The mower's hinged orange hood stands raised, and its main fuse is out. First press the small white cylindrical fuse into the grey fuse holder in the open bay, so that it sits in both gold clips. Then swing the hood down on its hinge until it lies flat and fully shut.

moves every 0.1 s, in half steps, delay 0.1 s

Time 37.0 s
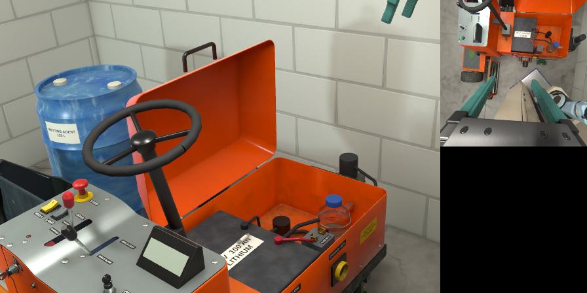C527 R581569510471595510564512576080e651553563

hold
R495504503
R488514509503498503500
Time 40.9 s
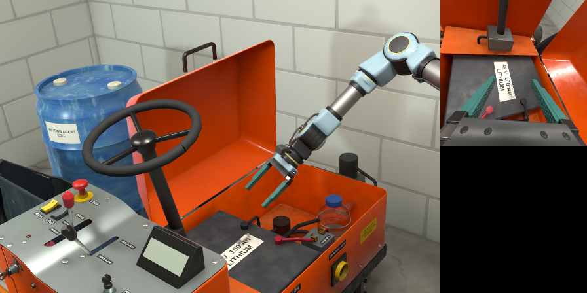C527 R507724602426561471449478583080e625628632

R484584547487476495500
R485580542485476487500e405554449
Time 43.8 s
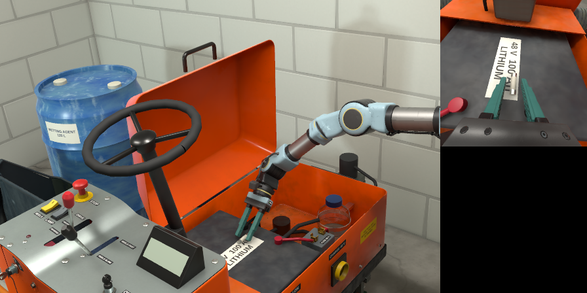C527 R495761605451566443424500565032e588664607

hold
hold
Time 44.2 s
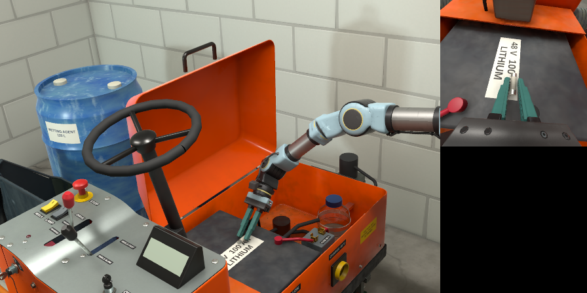C527 R495761605451566443424500565014e588664606

hold
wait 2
R502486500
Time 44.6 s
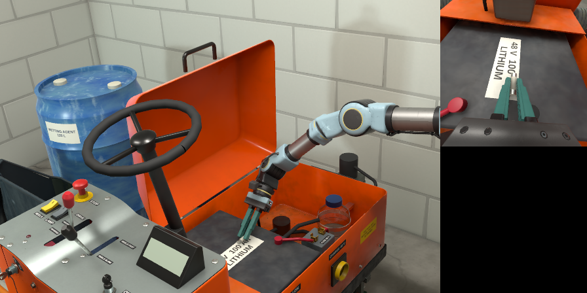C527 R495761605451566443424500565012e588664606

R504474501
R518454506
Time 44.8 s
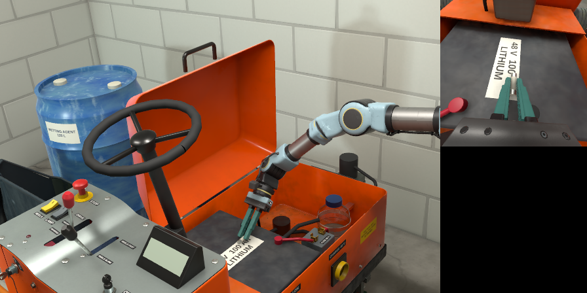C527 R495761605451566443424500565012e588663607

R537444508
R561444515
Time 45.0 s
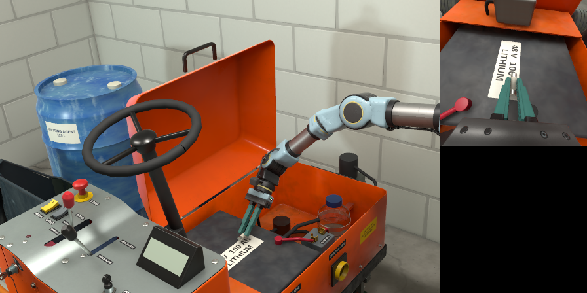C527 R496756605451566443424500565012e589657609

R580460517
R593476521
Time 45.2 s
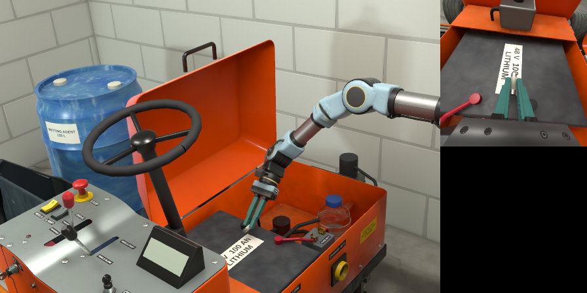C527 R502750607451566444424499565012e592647612

R596490520500502498500
R596500520e559468544
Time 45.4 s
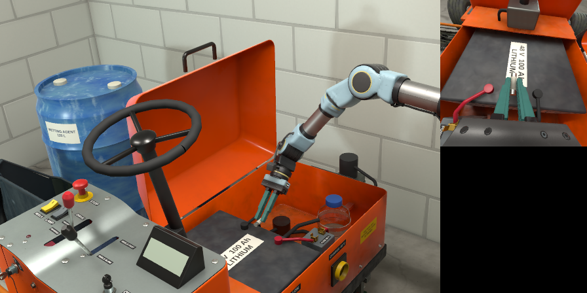C527 R512748609451566444424499565012e598639617

R595508520
R592514519
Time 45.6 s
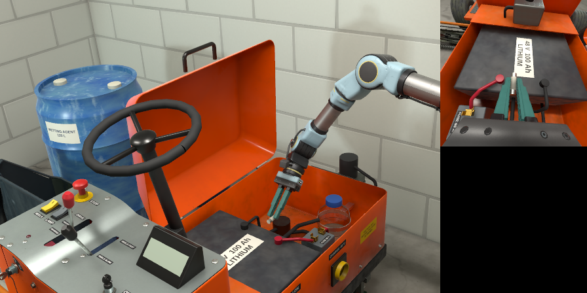C527 R520747611451567444425500566012e604635622

R588518518
R575520516
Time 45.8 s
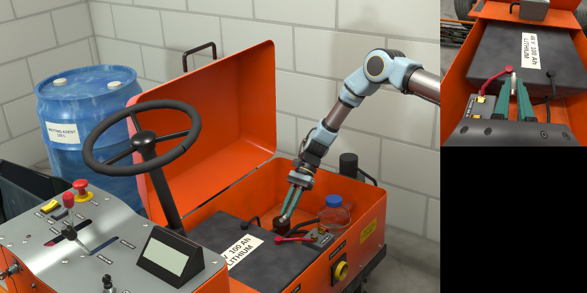C527 R533749614451567444425500566012e611633626

R560516511
R541512507500500500500
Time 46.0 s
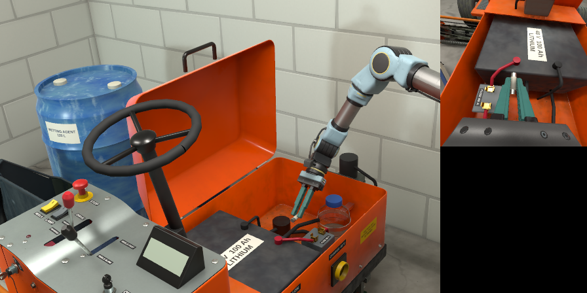C527 R541752615451567444425500566012e615633629

R524508505
R511504504
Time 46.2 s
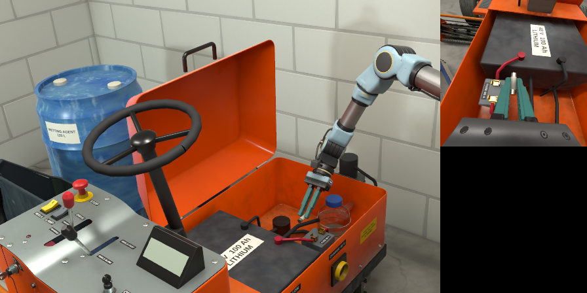C527 R546753616450567444425500566012e618634630

hold
hold
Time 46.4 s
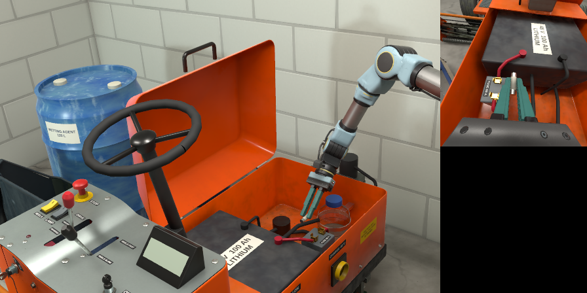C527 R547754617450567444425500566012e619634631

hold
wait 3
R499498496
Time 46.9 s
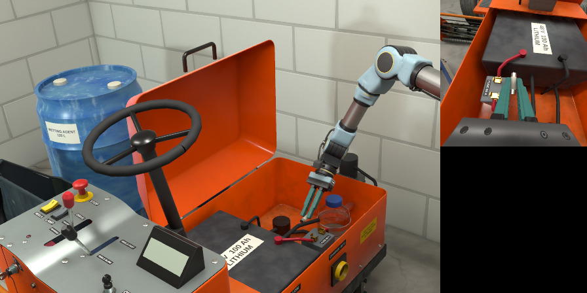C527 R547754617451567444425500566012e619634631

hold
hold
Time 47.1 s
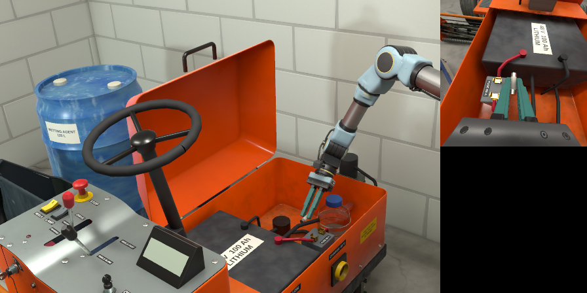C527 R547754617451567444425500566012e619634631

hold
R508498492
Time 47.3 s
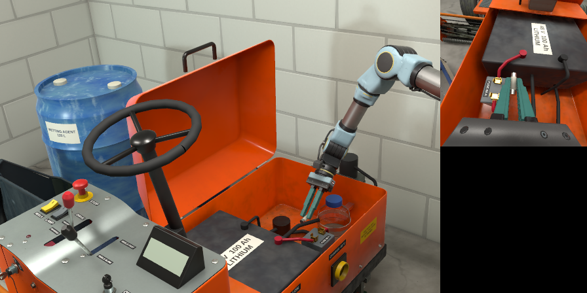C527 R547754616451567444425500566012e619634631

R518500482
R528504471
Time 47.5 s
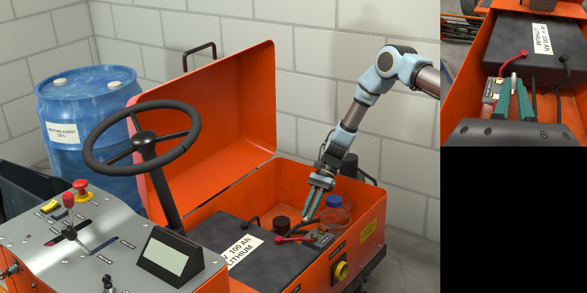C527 R548754615451567444425500566012e619634631

R533508466
R528516471
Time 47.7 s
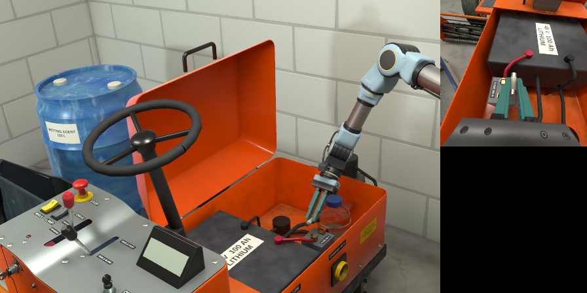C527 R551755612450567444425500566012e621633632

R518526482
R510528492
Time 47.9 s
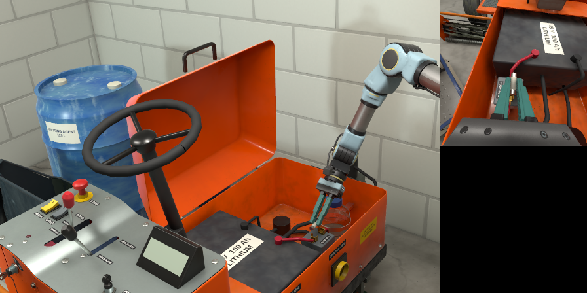C527 R553756610450567444425500566012e623633633

R505524497
R502518500
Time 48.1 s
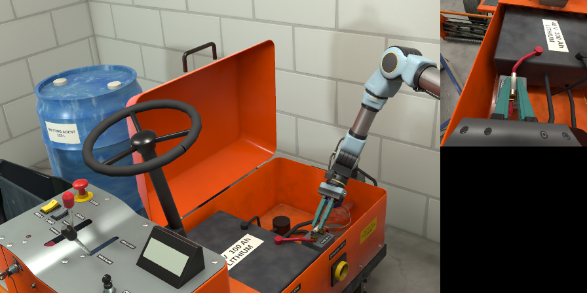C527 R555760609450567444425500566012e623636634

R500514498
R500512498
